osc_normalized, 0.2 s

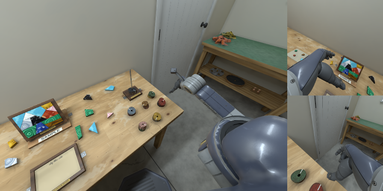R 499 -390 923, 40 21 -89, 57 -82 7, 47, tips 15 4 124, 15 89 125, 6 44 74, -10 40 66, -21 39 60. L 361 421 1086, 66 -38 -64, -50 -87 0, 96, tips 15 12 123, 21 -106 124, 4 -106 125, -13 -107 122, -28 -104 102. Base. Head -21 48. Camera 105 -29 1395, 62 -24 -74, -36 -93 0

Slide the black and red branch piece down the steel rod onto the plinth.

[0.016, -0.010, -0.019, 0.059, 0.128, 0.160, 0.01, 0.000, 0.000, 0.000, 0.000, 0.000, 0.000, 0.000, 0.000, 0.000, 0.000, 0.000, 0.000, 0.000, 0.000, 0.000, 0.000, 0.000, 0.000, 0.000, 0.000, 0.000, -1.00, 0.000, 0.000, 0.000, 0.000, 0.000, 0.000, 0.000, 0.000, 0.000, 0.000, 0.000, 0.000, 0.000, 0.000, 0.000, 0.000, 0.000, 0.000, 0.000, 0.000]
